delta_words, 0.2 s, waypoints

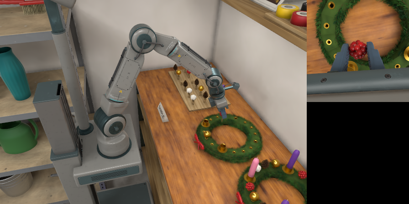R 320 770 898, 34 94 4, 10 0 -100, 31. Base. Camera 909, -1 61 79, 100 2 0

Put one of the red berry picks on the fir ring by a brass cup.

R right 10 down 8 near 56 cw 6 close 4 B500500500
